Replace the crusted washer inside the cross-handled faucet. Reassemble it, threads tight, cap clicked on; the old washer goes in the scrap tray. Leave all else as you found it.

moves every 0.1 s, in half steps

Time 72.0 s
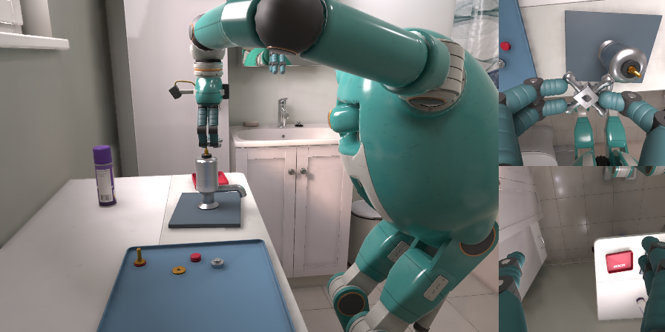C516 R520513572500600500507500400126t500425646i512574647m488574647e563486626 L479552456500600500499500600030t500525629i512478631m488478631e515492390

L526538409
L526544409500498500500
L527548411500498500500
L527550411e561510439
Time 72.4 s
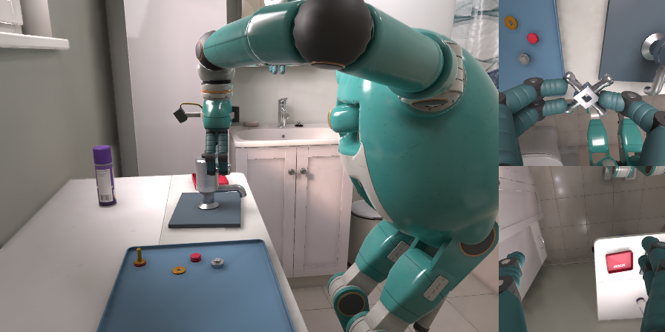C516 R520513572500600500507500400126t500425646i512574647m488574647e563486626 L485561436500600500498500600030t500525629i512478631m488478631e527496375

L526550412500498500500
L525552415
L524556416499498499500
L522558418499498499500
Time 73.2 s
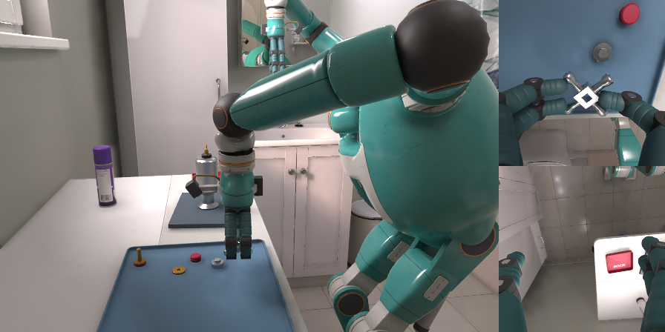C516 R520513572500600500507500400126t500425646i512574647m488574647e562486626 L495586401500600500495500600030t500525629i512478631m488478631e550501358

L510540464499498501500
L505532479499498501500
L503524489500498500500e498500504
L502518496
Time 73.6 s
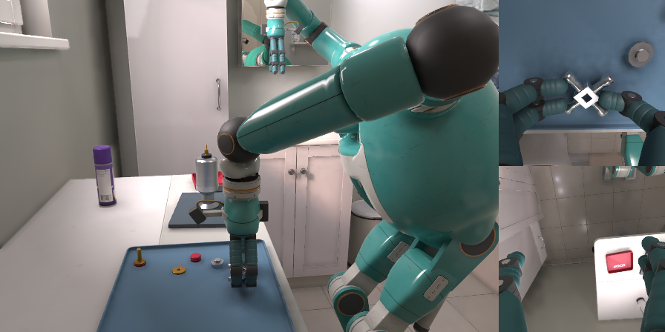C516 R520513572500600500507500400126t500425646i512574647m488574647e562486626 L497593395500600500494500600030t500525629i512478631m488478631e552502357

L499510499
L500508500t500496499i500505498m500505498
Lt500499500i500501500m500501500
Lt500501500i500499500m500499500
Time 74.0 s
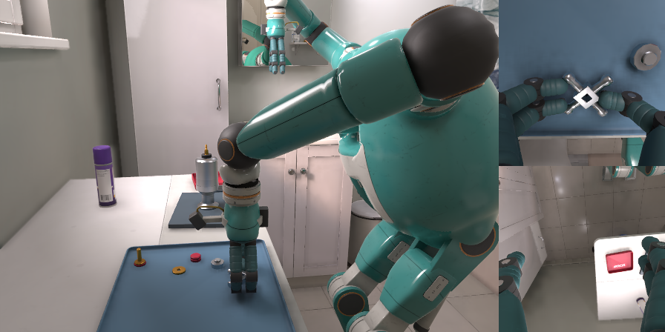C516 R520513572500600500507500400126t500425646i512574647m488574647e562486626 L497595395500600500494500600031t500526629i512478631m488478631e552503357

Lt500503500i500497500m500497500
Lt500504500i500496500m500496500
Lt500506500i500492500m500493500
Lt500504500m500494500
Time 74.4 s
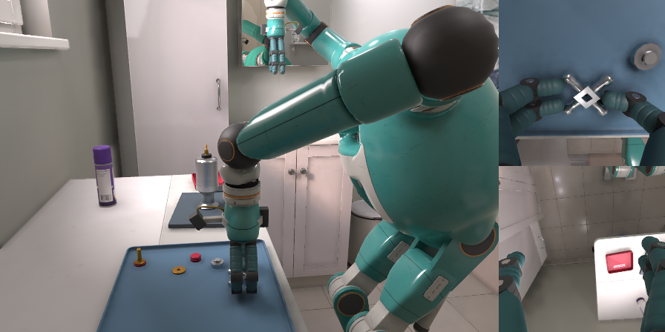C516 R520513572500600500507500400126t500425646i512574647m488574647e562486626 L497595395500600500494500600039t500530629i512474631m488473631e552503357

Lt500502500
hold
hold
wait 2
L500486500
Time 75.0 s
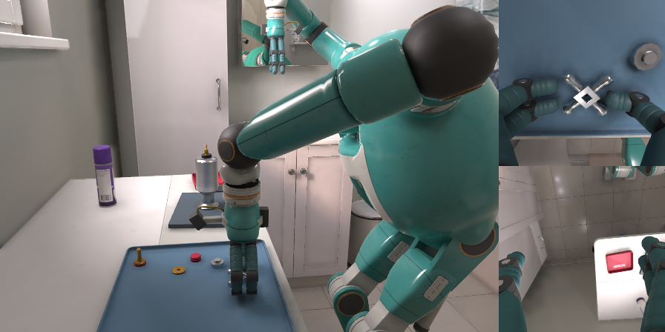C516 R520513572500600500507500400126t500425646i512574647m488574647e562486626 L497595395500600500494500600046t500532629i512469631m488469631e552503357

L500470503t500498500i500504500m500504500
L495454513500504500500t500497500i500505500m500505500
L493442525500508500500t500496500i500505500m500505500
L486436547500508500500i500501500m500501500
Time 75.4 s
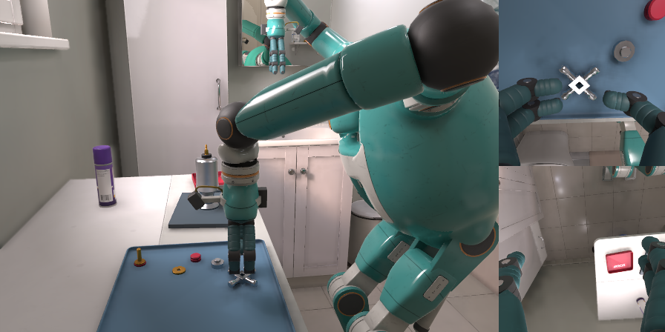C516 R520513572500600500507500400126t500425646i512574647m488574647e562486626 L496585398500600500497500600039t500529629i512473631m488473631e552500357

L481434566500508500500t500495499i500502499m500502499
L476436578500510500500t500501500m500501500
L476442584500510500500t500498499i500504499m500503499
L476446589500510500500t500499500i500501500m500501500e436488542
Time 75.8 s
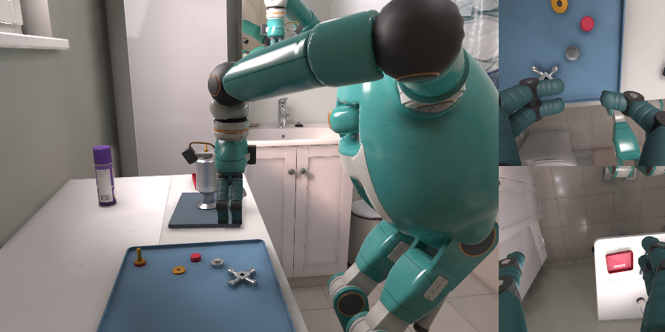C516 R520513572500600500507500400126t500425646i512574647m488574647e562486626 L491572415499600500503500600035t500527629i512475630m488475630e543498362

L474448594500508500500i500501500m500502500e430484548
L474452594500508500500t500499501i500499501m500500501e429486553
L473454595501510499500e431488560
L471456596501510499500e433486566
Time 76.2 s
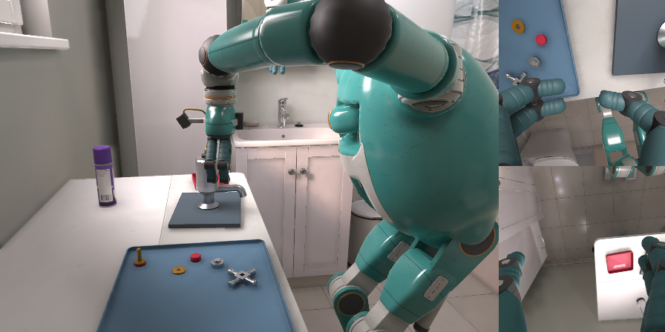C516 R520513572500600500507500400126t500425646i512574647m488574647e562486626 L485561436500600500510500599033t500526630i512476631m488476631e527495374

L471460596500508500500
L473464598500508500500
L471466599500510500500
L474472594500510500500
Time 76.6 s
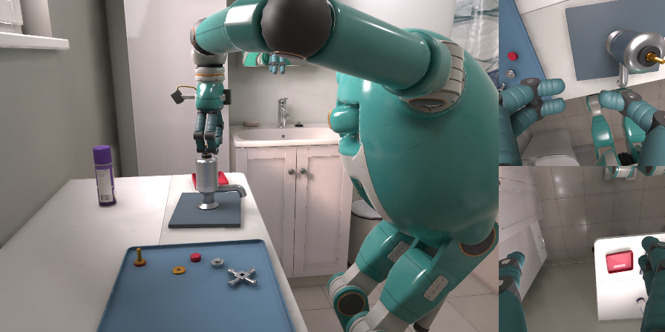C516 R520513572500600500507500400126t500425646i512574647m488574647e562486626 L479552457500600500517500599033t500525630i512476631m488476631e514492391

L476482584501508501500
L480492570501508501500
L485500554501510501500
L490508533501510501500
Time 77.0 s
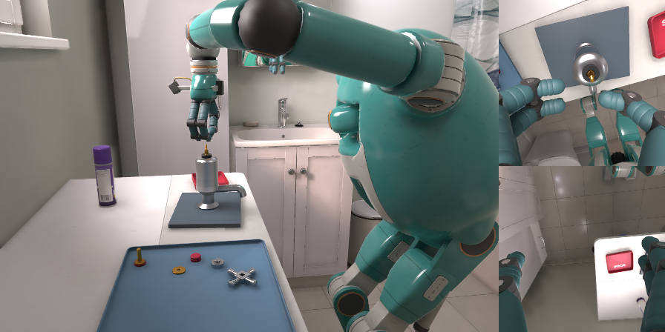C516 R520513572500600500507500400126t500425646i512574647m488574647e562486626 L475550473500600500524500597033t500525630i512476631m488476631e507492406

L495512515500508500500
L498510504500504500500
hold
hold
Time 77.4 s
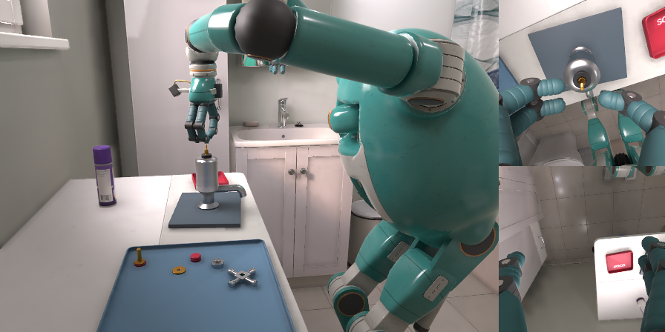C516 R520513572500600500507500400126t500425646i512574647m488574647e562486626 L474552475500600500528500596033t500525630i512476631m488476631e506493408

L500500500
L500502500
L501510501
L503518500
L503528500e499508499
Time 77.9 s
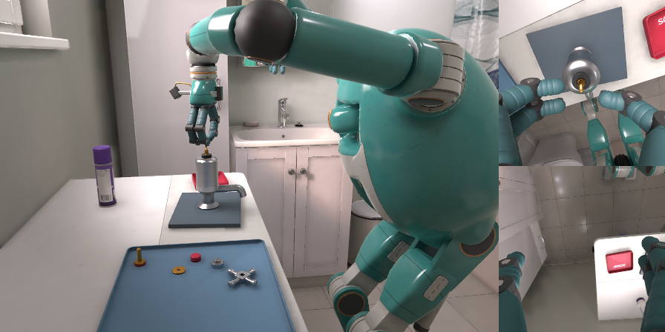C516 R520513572500600500507500400126t500425646i512574647m488574647e562486626 L474554475500600500528500596033t500525630i512476631m488476631e506494408

L500534500e499510499
L500532500
L500524500t500496500i500504500m500505500
L500516500t500495500i500505500
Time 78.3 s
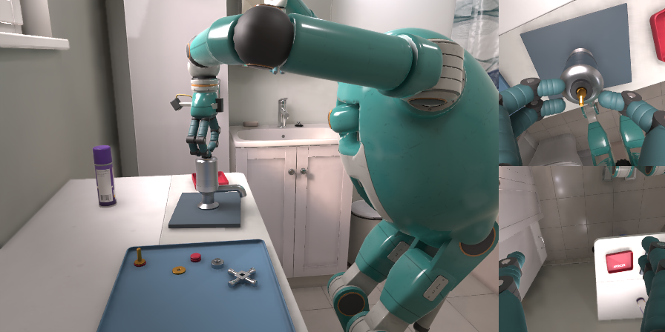C516 R520513572500600500507500400126t500425646i512574647m488574647e563486626 L474560475500600500528500596033t500525630i512476631m488476631e505497407

L500510500i500505500m500505500
L500506500t500497500i500505500m500505500
Lt500498500i500505500m500505500
Lt500497500i500505500m500505500
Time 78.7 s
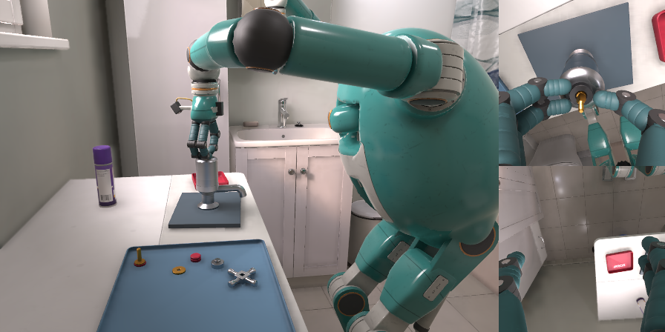C516 R520513572500600500507500400126t500425646i512574647m488574647e563486626 L474562475500600500528500596020t500520630i512482631m488483631e505498407

Lt500497500i500505500m500505500
Lt500501500i500501500m500505500
Lm500505499
Lt500498499i500502499m500501499
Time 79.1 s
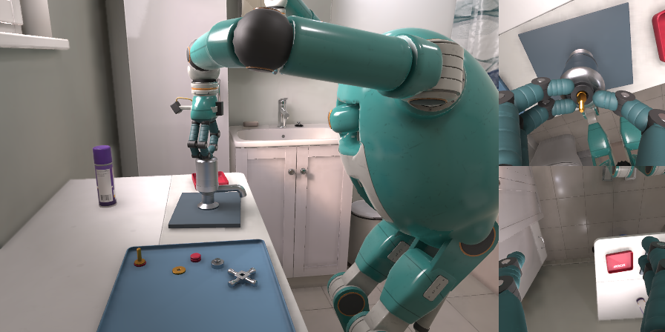C516 R520513572500600500507500400126t500425646i512574647m488574647e563486626 L474562475500600500528500596017t500520630i512484631m488487631e505498407

Lt500495498i500504498m500502498
L500498500t500496498i500503498m500501498
L500486500
L500470500t500497498i500504498m500503498
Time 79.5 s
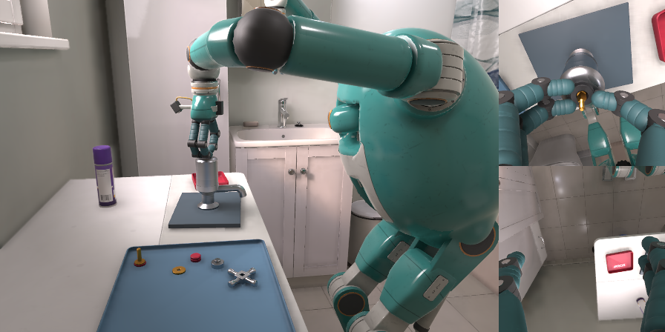C516 R520513572500600500507500400126t500425646i512574647m488574647e563486626 L474560475500600500528500596016t500518629i512485631m488487630e505497407

L500456500t500496498
L500450497m500503499
L496458487
L492470470i500505498
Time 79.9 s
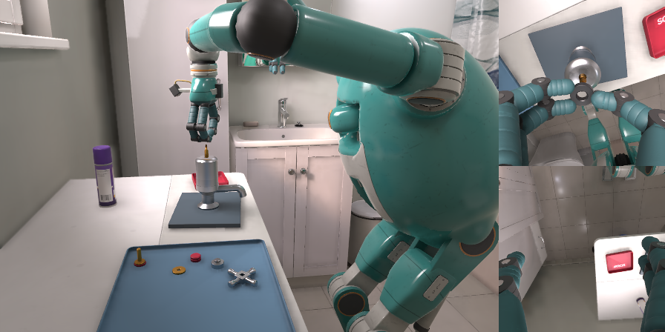C516 R520513572500600500507500400126t500425646i512574647m488574647e563486626 L474551474500600500528500596015t500518629i512485631m488487630e507493407

L487486450
L484500431m500504498
L480516415
L478528407e527510443
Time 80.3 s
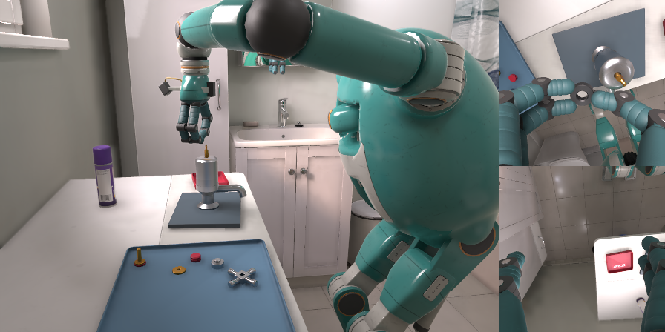C516 R520513572500600500507500400126t500425646i512574647m488574647e563486626 L470550460500600500528500596015t500518629i512485631m488487631e511493397

L476538403
L476544403
L476550403
L476552408
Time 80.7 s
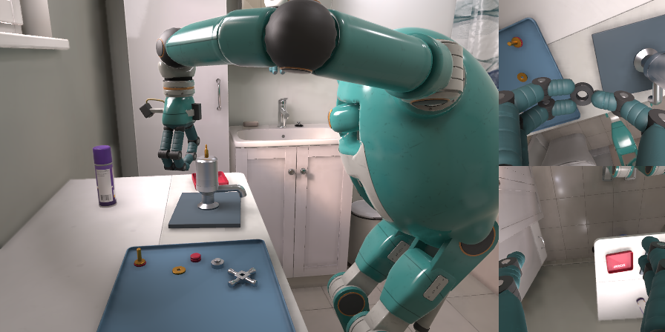C516 R520513572500600500507500400126t500425646i512574647m488574647e563486626 L465560438500600501528499596015t500518629i512485631m488487631e517498384

L477558413t500495498i500505497
L477564415
L480568418i500506497
L482572424
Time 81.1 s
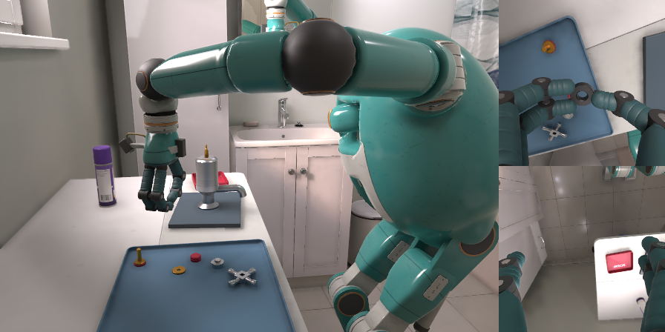C516 R520513572500600500507500400126t500425646i512574647m488574647e563486626 L461574419500600500528500596015t500518629i512485631m488487631e522505378

L485572438
L487570453e503526494
L492558470
L495546483
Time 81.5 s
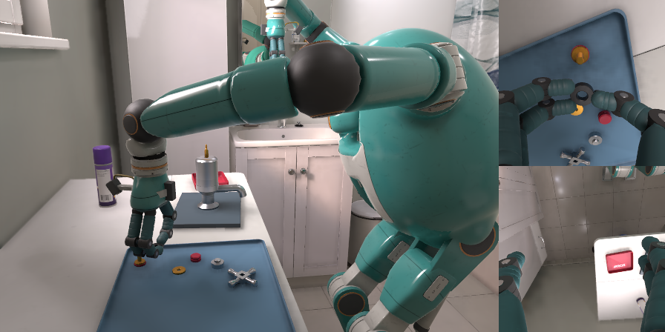C516 R520513572500600500507500400126t500425646i512574647m488574647e563486626 L458589408501600500528500596015t500518629i512485631m488487631e523511376

L499534493
L500526497
L499516499
L500510500t500497499i500504498
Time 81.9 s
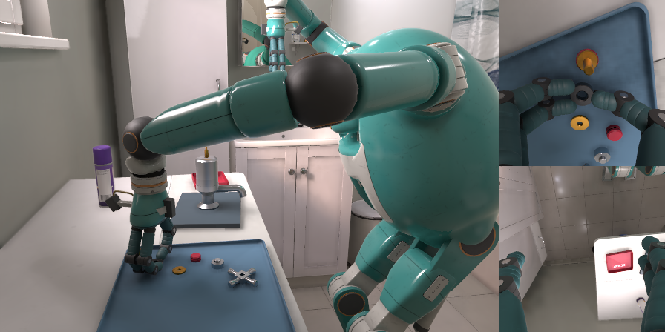C516 R520513572500600500507500400126t500425646i512574647m488574647e563486626 L458595407500600500528500596015t500518629i512485631m488487631e522514377

Lt500499499i500502499m500501499
Lt500501500i500499500m500499500
Lt500502500i500498500m500498500
Lt500503500i500496500m500496500
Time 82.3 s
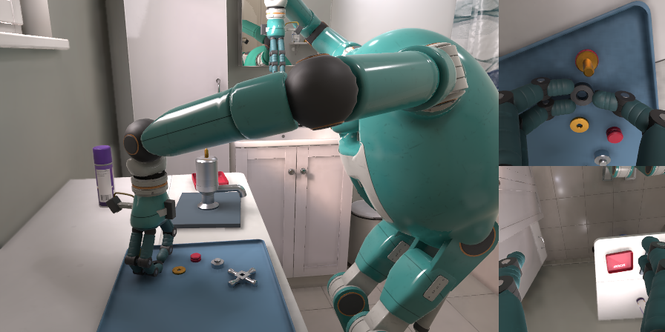C516 R520513572500600500507500400126t500425646i512574647m488574647e563486626 L458595407500600500528500596017t500519629i512484631m488487631e522514377

Lt500505500i500495500m500495500
Lt500506500i500493500m500490500
Lt500504500m500492500
hold
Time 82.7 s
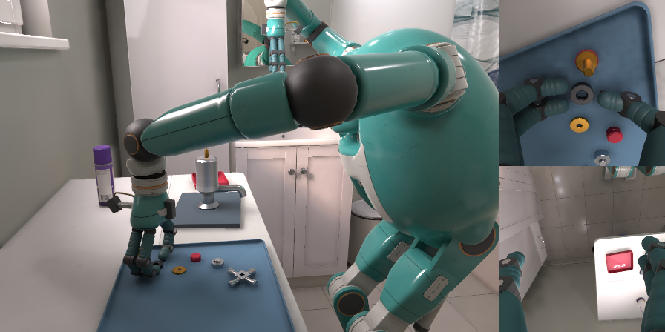C516 R520513572500600500507500400126t500425646i512574647m488574647e563486626 L458595407500600500528500596030t500525629i512477631m488478631e522514377

hold
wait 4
L500498500
L500484500
L500468500
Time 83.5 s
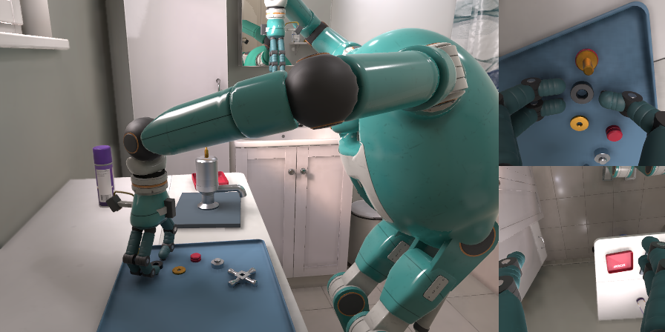C516 R520513572500600500507500400126t500425646i512574647m488574647e563486626 L458594407500600500528500596033t500526629i512476631m488476631e522514376

L500460500
L500462500
L499478501
L500492500
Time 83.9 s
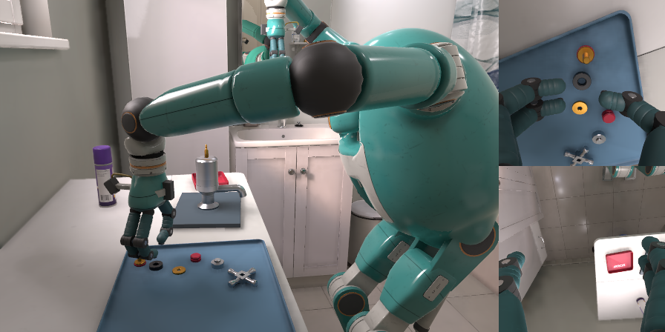C516 R520513572500600500507500400126t500425646i512574647m488574647e563486626 L458586407500600500528500596033t500526629i512476631m488476631e523510376

hold
L500500500
Lt500500501
Lt500505507i500494506m500494506
Lt500518514i500479514m500479514
Lt500537516i500462516m500462516
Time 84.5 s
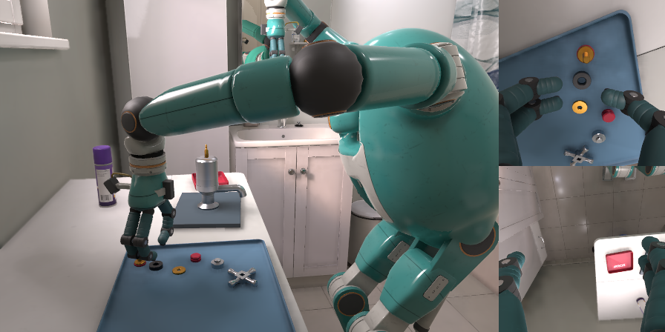C516 R520513572500600500507500400126t500425646i512574647m488574647e563486626 L458586407500600500528500596047t500532637i512468638m488468638e523510376

Lt500537510i500458509m500459509
Lt500530502i500472502
Lt500516498i500487498m500486499
Li500496499
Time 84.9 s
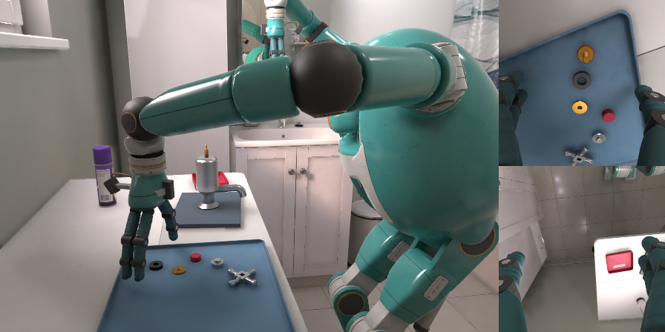C516 R520513572500600500507500400126t500425646i512574647m488574647e563486626 L458586407500600500528500596126t500572646i512428647m488427647e523510376

Lm500499500
L500498500500502500500t500496500i500504500m500505500
L501490504500510500500t500487500i500512500m500512500
L502478511500518500500i500512500m500511500
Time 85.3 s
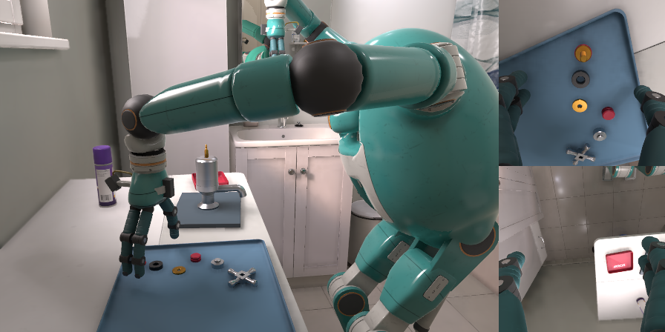C516 R520513572500600500507500400126t500425646i512574647m488574647e563486626 L458585408500600500533500595114t500566646i512435647m488434647e523510376

L506470522500522500500t500490499i500511499m500510499
L508462533500522500500t500493500i500511500m500511500
L512456546500522500500t500495500i500511500m500511500
L514452557500524500500t500495500i500512500m500512500
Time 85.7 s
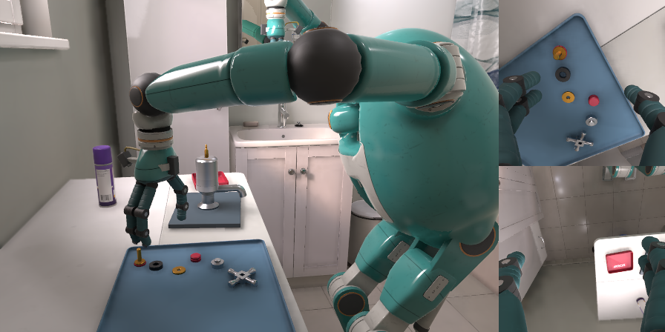C516 R520513572500600500507500400126t500425646i512574647m488574647e563486626 L460576416500600500548500588092t500557646i512448647m488447647e523506376

L516450569500524500500t500494500i500511500m500511500
L519448575500522500500t500493500i500505500m500510500e483470523
L519450577500522500500t500492500i500505500m500505500
L520450579500522500500t500491500i500504500m500504500
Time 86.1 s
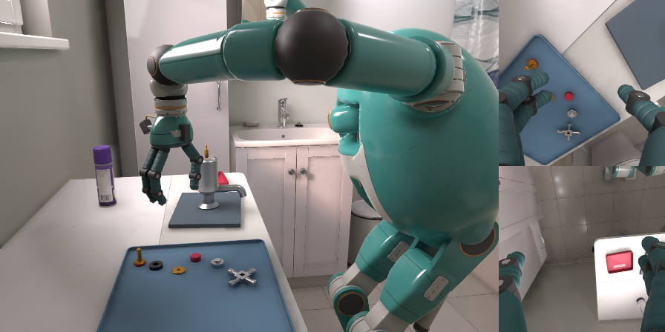C516 R520513572500600500507500400126t500425646i512574647m488574647e562486626 L463566430500600500561500579077t500550646i512456647m488457647e519501381

L519454580500522500500t500498500i500501500m500501500
L520454582500524500500t500499500i500503500m500505500
L520456582501524499500t500499500i500502500m500501500
L520458582501522499500t500496500
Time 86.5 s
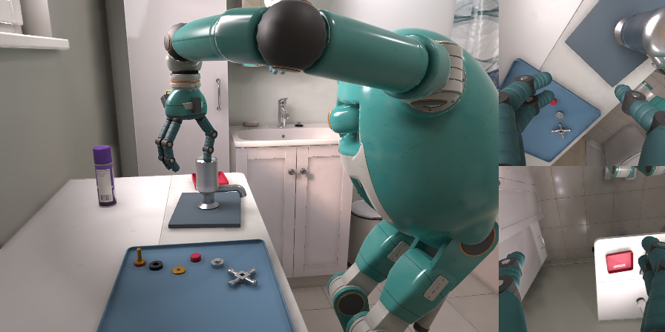C516 R520513572500600500507500400126t500425646i512574647m488574647e562486626 L468555451500600500576500565069t500546646i512459647m488460647e514497389

L519460580500522500500t500495500
L520464582500522500500t500497500i500503500m500502500
L518472573500522500500t500498500i500500499m500499500e481480550
L514478563500522500500i500499500
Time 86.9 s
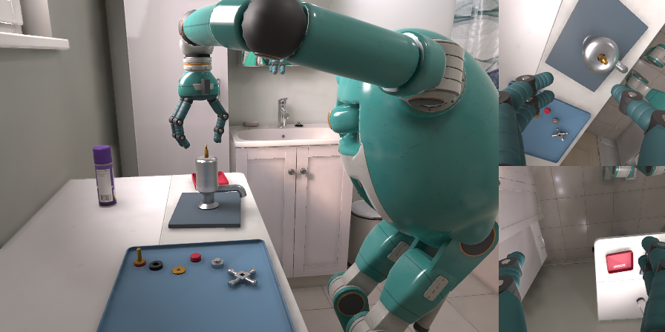C516 R520513572500600500507500400126t500425646i512574647m488574647e562486626 L472547468499600500586500552065t500542646i512461646m488460647e509493401

L512488552500522500500i500499500m500499500
L509498540500524500500
L506504524500524500500
L502508511500520500500
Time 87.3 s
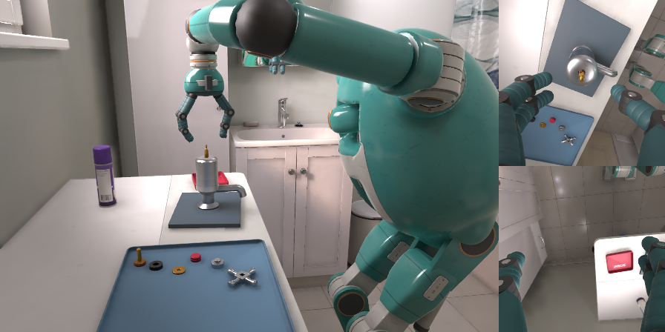C516 R520513572500600500507500400126t500425646i512574647m488574647e562486626 L474547475500600500593500536065t500542646i512460647m488460647e506492408

L501506504500512500500
hold
L500500500
hold
L499502499
L499512499
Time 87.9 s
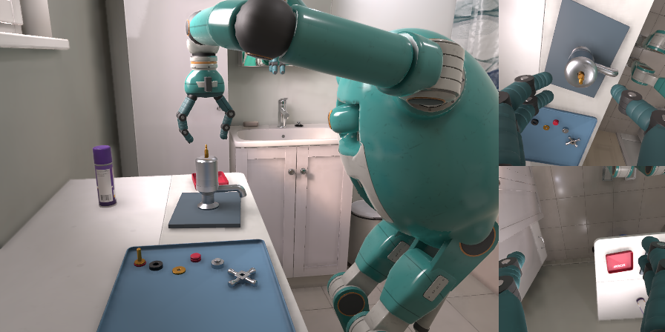C516 R520513572500600500507500400126t500425646i512574647m488574647e563486626 L474548475500600500595500532065t500542646i512460647m488460647e506493408

L501522499
L501536499
L499548499501500499500
L500552500
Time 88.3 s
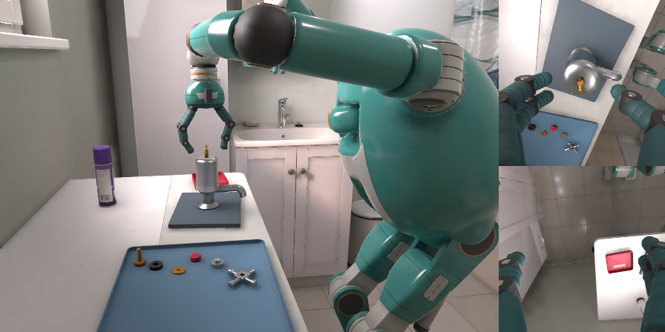C516 R520513572500600500507500400126t500425646i512574647m488574647e563486626 L474554475500600500595500533065t500542646i512460647m488460647e506497407

L500550500
L500540500
L500528500t500496500i500504500m500504500
L500518500t500495500i500505500m500505500
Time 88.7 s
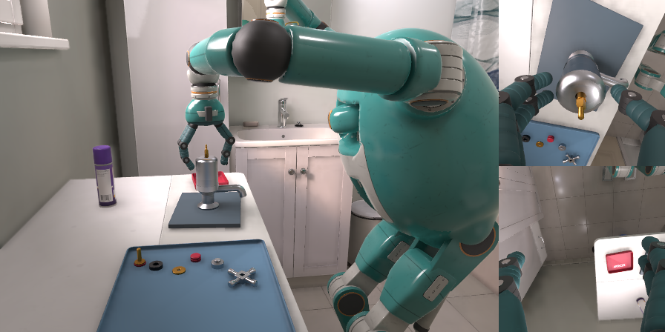C516 R520513572500600500507500400126t500425646i512574647m488574647e563486626 L474564475500600500595500533064t500541646i512460647m488460647e505502407

L500512500t500495500i500505500m500505500
L500506500t500495500i500505500m500505500
Lt500495500i500505500m500505500
Lt500495500i500505500m500505500
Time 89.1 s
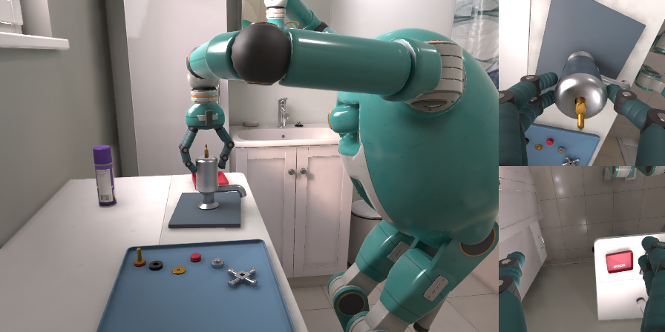C516 R520513572500600500507500400126t500425646i512574647m488574647e563486626 L474566475500600500595500533052t500535646i512466647m488466647e505503407

Lt500495500i500505500m500505500
Lt500499500i500501500m500506500
Lt500496499i500503499m500503499
Lt500489497i500508498m500507498
Lt500482495i500512497m500511497
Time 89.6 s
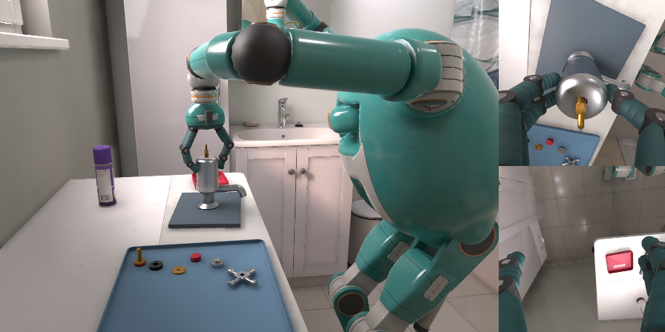C516 R520513572500600500507500400126t500425646i512574647m488574647e562486626 L474566475500600500595500532046t500532645i512469646m488470647e505503407

L500498500t500481495i500513497m500513497
L500486500i500514497m500514497
L500472500
L500456500e504468502
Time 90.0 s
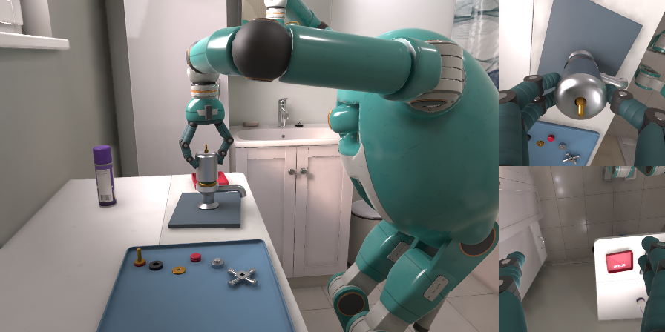C516 R520513572500600500507500400126t500425646i512574647m488574647e562486626 L474563475500600500595500532044t500531645i512469646m488470647e505501407

L500442500e506460503
L500428500e507462502
L500422500
L500426500
